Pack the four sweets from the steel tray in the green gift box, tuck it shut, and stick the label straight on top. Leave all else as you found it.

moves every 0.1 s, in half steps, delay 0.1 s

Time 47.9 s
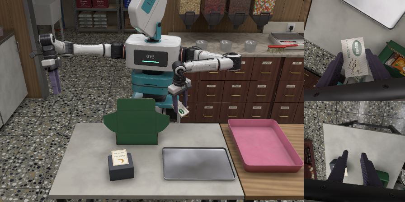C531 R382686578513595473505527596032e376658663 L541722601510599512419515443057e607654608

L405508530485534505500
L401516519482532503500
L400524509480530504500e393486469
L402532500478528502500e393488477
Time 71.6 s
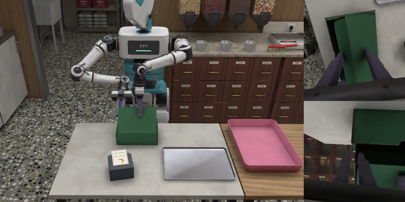C531 R452746619494540409599493490021e384701673 L486735607500599489499489401056e551660651

R413514480e434458551 L502528514468500499500
R420524463 L502530514469500501500
R440524466 L501530512469500501500e507490502
R462518476 L501530512473500500507e496492501
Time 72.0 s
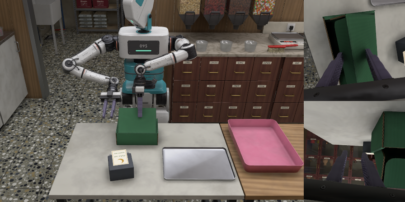C531 R434749615494540409599492490036e370693684 L486740610500594466499466406056e556657651

R481508487 L500530515
R494502495 L501530518502500499511
L501524516519500501500
L501518516531500499505
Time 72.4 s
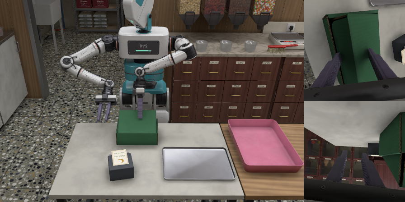C531 R429751612494540409599493490036e367691687 L486746613500589455499455411068e555658651

L500514515535500500500
L500512515535500500503
L500512515535500500500
L500512513535500500500
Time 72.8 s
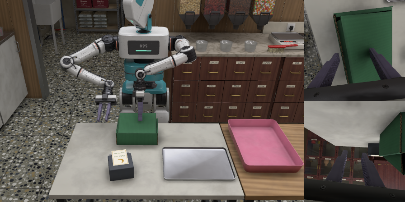C531 R429751612493540409599493490036e367691687 L486749616500597477499477403077e555662651

L501512510535500500500
L500510508534500500500
L499514504523500499500
L499516502513500500500
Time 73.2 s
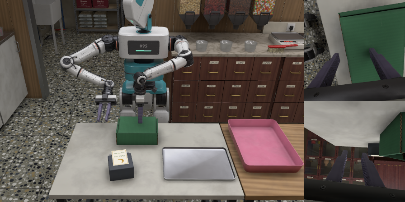C531 R429751612493540409599493490036e367691687 L486751618500600503499503400077e551668650

L499512502506500500500
L499502502e496498501
L499490502e498488501
L501474502501502502460
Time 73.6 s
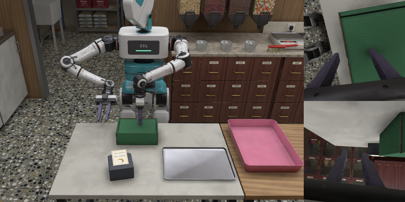C531 R429751612493540409599493490036e367691687 L486753618500600508500508400077e549670650

L505454490494506502460
L512444478486512502460
L523456460475520505460
L533470442469526507460
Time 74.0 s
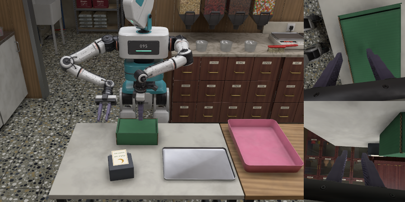C531 R429751612493540409599493490036e367691687 L487744616499600503494503400051e552664650

L541480434467528508467e557478508
L542486431468526505500
L539488434470522505500
L537488441475520505500
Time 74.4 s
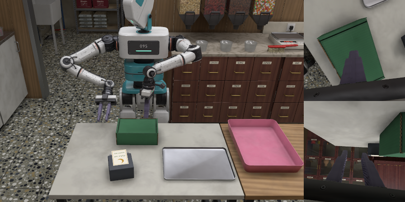C531 R429751612493540409599493490036e367691687 L496739602493597479475478406000e565660652

L528488454483516505500
L518490470488510503500
L510494485
hold
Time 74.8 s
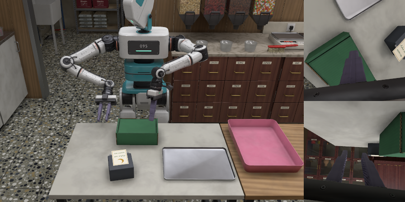C531 R429751612493540409599493490036e367691687 L502737592486593466465464414000e574661654

hold
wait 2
L498500501
hold
L498500501
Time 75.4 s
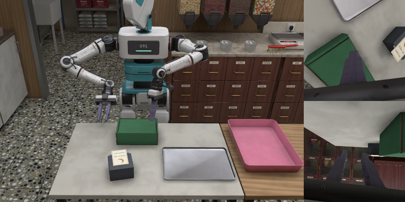C531 R429751612493540409599493490036e367691687 L502736591486593466465463414000e574661654

hold
hold
R503502491502502493500
R506502477504502484500
R505500459510500476500
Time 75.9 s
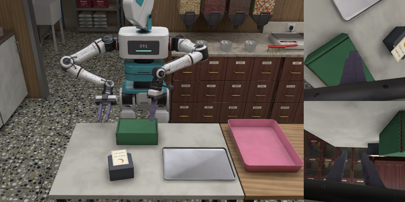C531 R430751611494541409599489489036e367691687 L502736591486593466465463414000e574661654

R501498448518500470500
R500496437521500465500
R502496429522500462500e496468495
R506498423520500461500e504470484
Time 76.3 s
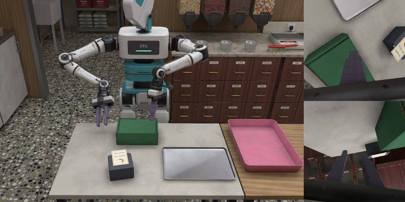C531 R430751598505553415593467485036e365687687 L502736591486593466465463414000e574661654

R513496419517500459500e510480478
R518498420513500459500e517494474
R525500422508502456500e521504473
R528502427505504453500e527518471
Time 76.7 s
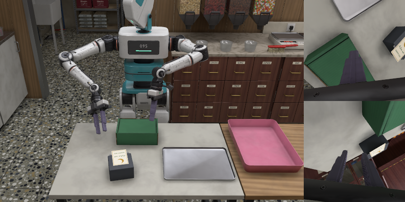C531 R433750580523558421579442480036e368683683 L502736591486593466465463414000e574661654

R534504432502504451500
R539506441498506452500
R540508453497510455500
R540510467496512457500
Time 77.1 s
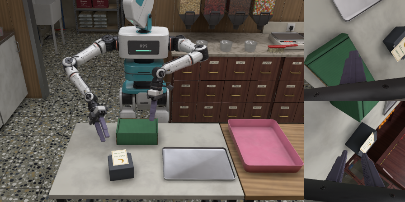C531 R441750565539547421551418476036e374689677 L502737591486593466465463414000e574661654

R539510478494512458500
R535512483493512462500
R530510487495514468500
R525510484497512476500
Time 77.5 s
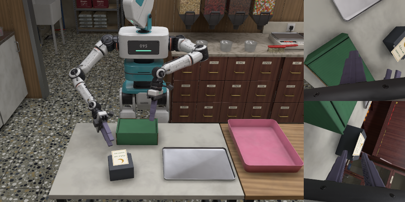C531 R449752560543531415522405476036e383709679 L502736591486593466465463414000e574661654

R518508482498508486500
R511502486498504494500
R505502496499500498500
hold
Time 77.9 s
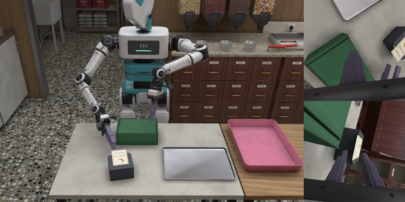C531 R452753557542526413511404476036e391719681 L502736591486593466465463414000e574661654

hold
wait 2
R500498500
R501498498
hold
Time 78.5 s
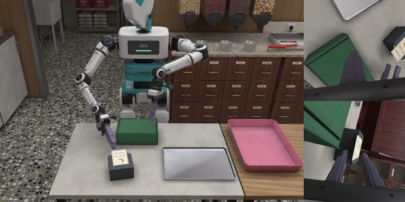C531 R452753557542526413511403477036e391718681 L502736591486593466465463414000e574661654

hold
hold
R505500490
R510502478
R517506466
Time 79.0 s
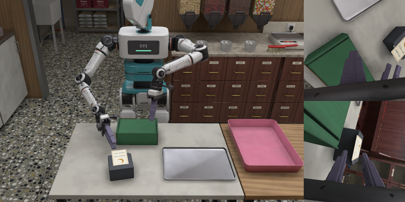C531 R453753556542526413511403477036e392718680 L502736591486593466465463414000e574661654

R520510456
R520506463
R513504473
R504502486
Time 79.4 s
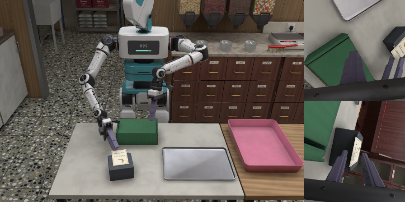C531 R457754548542526413511403477036e400716672 L502737591486593466465463414000e574661654

hold
hold
R501502502500500500464
hold
R500500500
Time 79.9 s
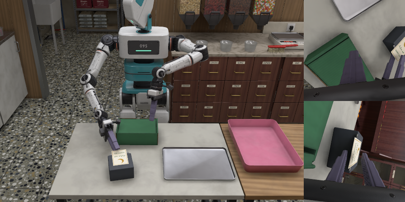C531 R458755546542526413511403477036e402715671 L502736591486593466465463414000e574661654

hold
hold
hold
hold
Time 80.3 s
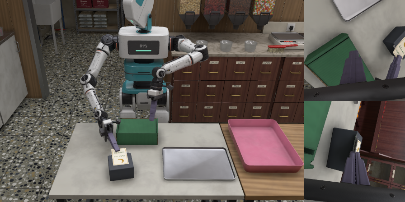C531 R458754546542525413510403477000e402715671 L502736591486593466465463414000e574661654

hold
R499498502
R497490505
R497478509 L500500500
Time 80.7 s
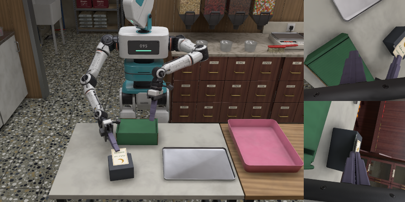C531 R458754546542525413510403477000e402715671 L502737591486593466465463414000e574661654

R495468510
R495464510
R495462512
R494458514
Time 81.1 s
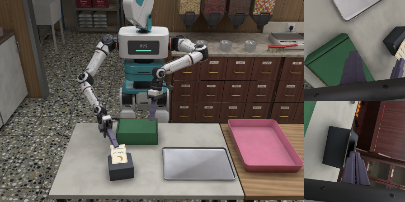C531 R457748548542526413511403477000e396713672 L502737591486593466465463414000e574661654

R495452518
R503448537497502497500e466502527
R511450559493504496500e469526545
R522460573493506496500
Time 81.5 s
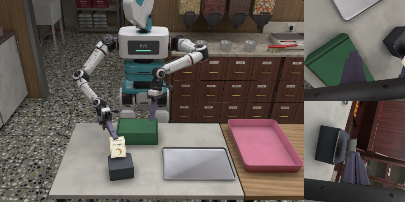C531 R456738554542525413511403477000e389711676 L502737591486593466465463414000e574661654

R532472580494506493500
R538482585496508495500
R542486586499508496500e512548547
R546490584503508497500e516540539
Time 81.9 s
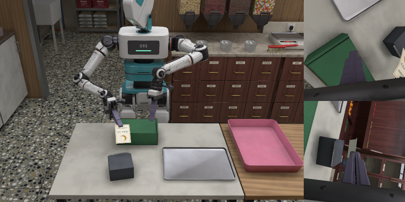C531 R462731571538520410506402480000e387722688 L502737591486593466465463414000e574661654

R546498584503510497500e525542536
R545506587506510498500e532544538
R543514587506510498500e537544539
R539518582504510499500e537540541
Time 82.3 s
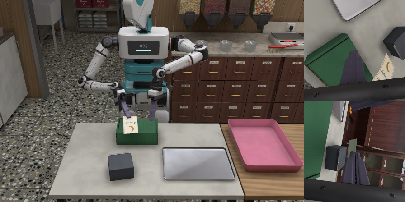C531 R472731591532523408503403477000e392731697 L502737591486593466465463414000e574661654

R532520574504508499500
R525514555502506499500
R517506537
R508502519
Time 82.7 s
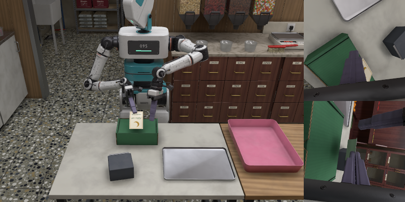C531 R479734607526525407500403475000e399739706 L502736591486593466465463414000e574661654

R502502506502500499500
hold
hold
hold
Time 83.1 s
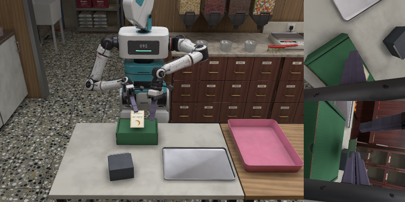C531 R480734609525525407500404474000e400740707 L502737591486593466465463414000e574661654

hold
hold
R500502500
hold
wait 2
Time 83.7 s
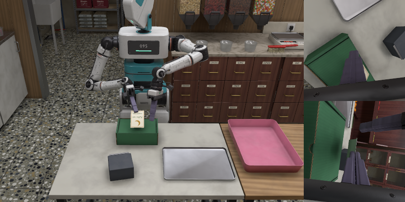C531 R480735609526525407500404474000e400740707 L502737591486593466465463414000e574661654

R501510502
R501520504
R502532506 L494504500
R500540508 L484508501
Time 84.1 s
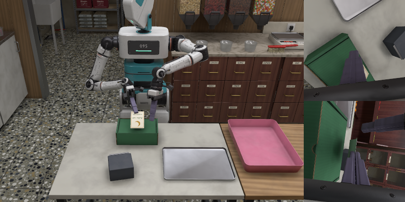C531 R480737609526525407500404474000e400740709 L502737591486593466465463414000e574661654

R500544513e512514547 L473514500
R500544515e520518554 L465516500498500501500
R500536513e517514545 L457520502
R500524508e514508531 L452520502
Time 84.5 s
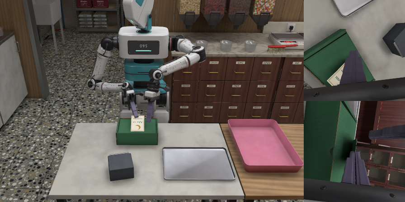C531 R480746612526525407500404474000e403743718 L496739591486593465465463414000e569662653

Re507504517 L450522500
L452522500
R498500501 L460526499
L469528501
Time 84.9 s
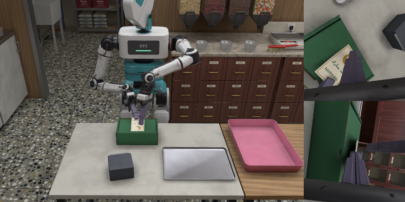C531 R480749613526525407500403474000e405744722 L486744592486593465465463414000e559665651

R500500500 L482526501
L492518500
L498510499
L500504500
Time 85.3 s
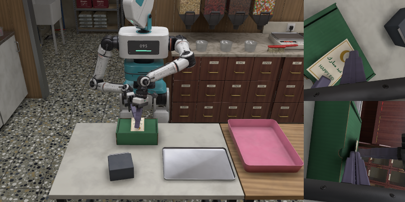C531 R480749613526525407500404474000e405744722 L481749592486593465465462414000e555669650

hold
hold
hold
hold
L500508500e498496501
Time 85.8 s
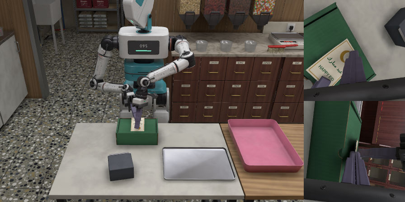C531 R480749613526525407500404474000e405744722 L481750592486593465465462414000e555669650

R500500500500500500512 L500514500
L500514500
L500512500
L500508500
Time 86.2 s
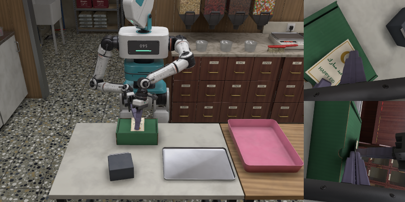C531 R480749613526525407500404474000e405744722 L481752592485593465465462414000e554669650

hold
R500498508
R499496517
R498496528
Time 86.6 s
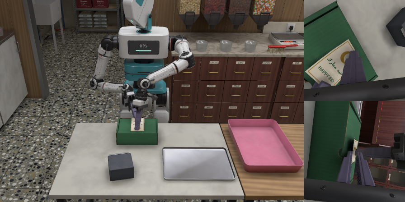C531 R480749614526525407500403474012e405744722 L481752592486593465465462414000e554670650

R499492538e491498528 L500504500
R496486551e486496536 L500496500
R487478556e479492542 L501488502
R464472540e459482531 L501484518
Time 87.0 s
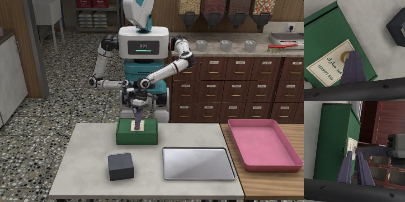C531 R479747624526526407500404473012e403743729 L481752592486593465465462414000e554669650

R438466514498500501540e437472512 L501488537
R423466487498500501540e425462493 L500498544
R418468468499502498540e423454479 L500508542
R414472457500502500540e433454484 L499518525
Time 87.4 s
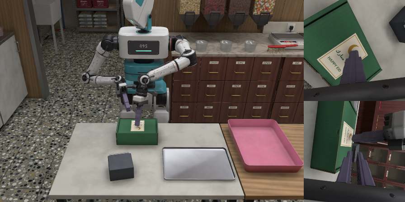C531 R465739626526525407500403474022e390738732 L481750599486592465465462414000e557667650

R415474452500500500540e446458495 L500520508
R417474452500500500538e456462500 L500514500
R417474452e453456495 L500504500
R417476452e454452493 L500498500
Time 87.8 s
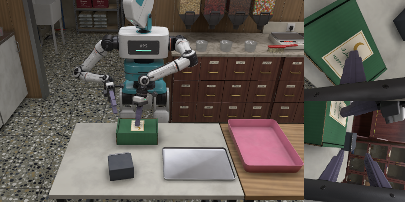C531 R447733615526525407500403474060e377727730 L481753602485592465465462414000e558667650

R417474452e458454494 L501490502
R418472456e456446492 L499484519
R422474461e455440490 L500486535
R437478471e470456496 L500496542
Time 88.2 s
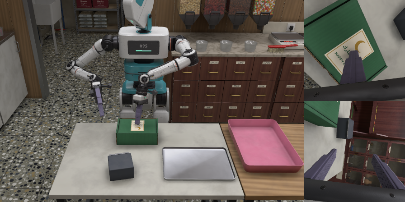C531 R428727605526525407500403474090e366716728 L481751605485593465465462414000e559666651

R456484480e486478502 L501508539
R476492490 L501518523
L500520508
L500514500
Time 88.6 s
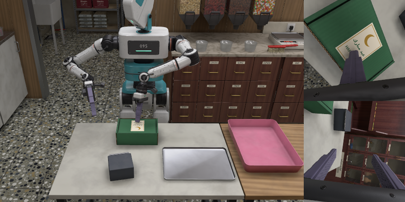C531 R420724601526525407500403474090e362708727 L481753611486593465465462414000e560665651

hold
hold
hold
hold
L500490500
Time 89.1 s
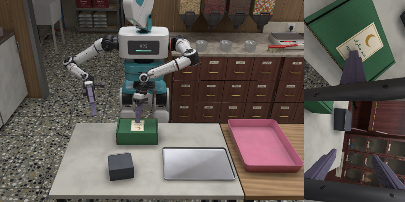C531 R420724601525525407500403474090e362709727 L481753611486593465465462414000e560666651

L502472499502500499540
L514448498500500500540
L532434497500500500540
L561438494500500500540e560460518
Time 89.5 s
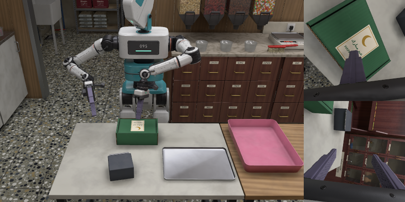C531 R420725601525525407500403474090e362709727 L483745611486593465465462414004e562663651

L584452494500500500540e576466525
L596464492500500500540e587478533
L602472491500500500535e587486539
L603476490
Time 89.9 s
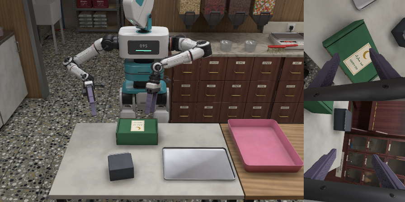C531 R420724601525525407500403474090e362709727 L502735609485592465465462414086e578656657

L602476493
L594476493
L579476493
L559480495501500498500
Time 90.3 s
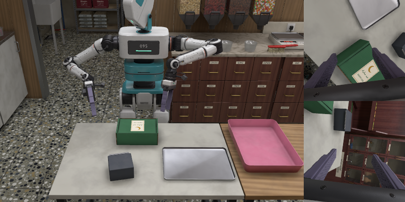C531 R420724601525525407500403474090e362709727 L524729608485592465465462414090e597655667

L539486497
L520494498
L506498498
hold
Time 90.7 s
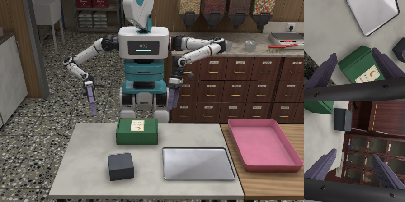C531 R420724601525525407500403474090e362709727 L531727607486593465465463414090e602655672

hold
hold
hold
hold
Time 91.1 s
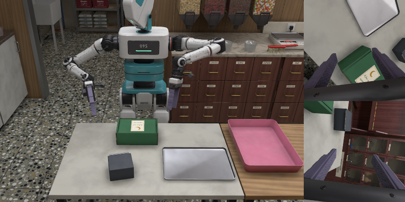C531 R420724601525525407500403474090e362709727 L531727607486593465465463414090e602655672

hold
hold
hold
hold
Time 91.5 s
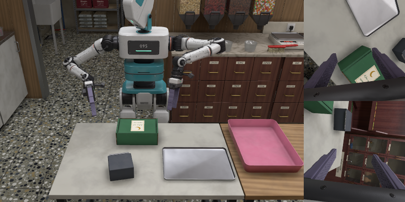C531 R420724601525525407500403474090e362709727 L531727607486593465465463414090e602655672

done
